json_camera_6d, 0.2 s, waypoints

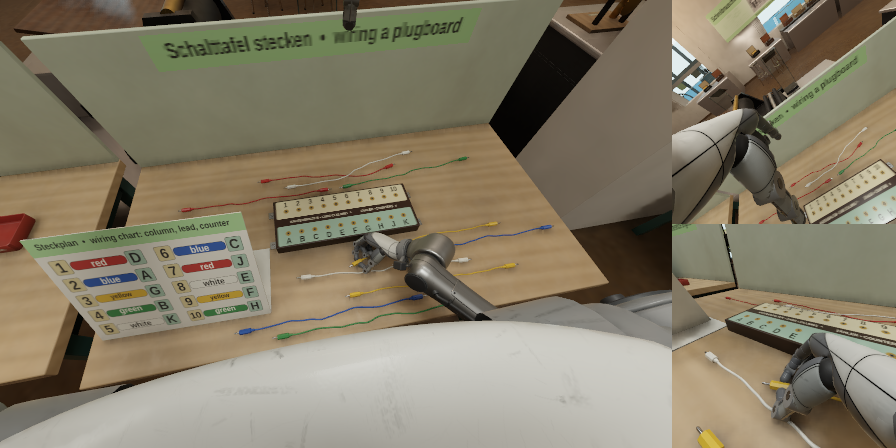R 64 112 742, -52 63 58, -43 -78 46, 0, tips 18 37 122, 20 61 123, 7 47 78, -11 43 69. L 13 -309 344, 0 51 86, 18 84 -51, 73, tips 9 10 133, 16 -112 134, 6 -47 80, -11 -44 71. Base. Head -10 59. Camera 1498, 0 -51 -86
{"right": {"position": [0.064, 0.112, 0.742], "rotation": [-0.740, 0.008, -0.673, -0.428, -0.777, 0.461], "gripper": 0.000, "thumb": [0.018, 0.037, 0.122], "index": [0.020, 0.061, 0.123], "middle": [0.007, 0.047, 0.078], "ring": [-0.011, 0.043, 0.069]}, "left": {"position": [0.013, -0.309, 0.344], "rotation": [0.984, -0.154, 0.094, 0.180, 0.844, -0.506], "gripper": 0.073, "thumb": [0.009, 0.010, 0.133], "index": [0.016, -0.112, 0.134], "middle": [0.006, -0.047, 0.080], "ring": [-0.011, -0.044, 0.071]}, "base": [0.000, 0.000, 0.000], "head": [-0.181, 1.030]}

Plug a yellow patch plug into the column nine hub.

{"right": {"position": [0.065, 0.113, 0.743], "rotation": [-0.740, 0.009, -0.672, -0.428, -0.778, 0.461], "gripper": 0.000, "thumb": [0.018, 0.050, 0.117], "index": [0.021, 0.049, 0.117], "middle": [0.007, 0.047, 0.075], "ring": [-0.011, 0.043, 0.066]}, "left": {"position": [0.013, -0.309, 0.344], "rotation": [0.984, -0.154, 0.094, 0.180, 0.844, -0.505], "gripper": 0.074, "thumb": [0.009, 0.010, 0.133], "index": [0.016, -0.113, 0.135], "middle": [0.007, -0.047, 0.081], "ring": [-0.010, -0.043, 0.072]}, "base": [0.000, 0.000, 0.000], "head": [-0.181, 1.030]}
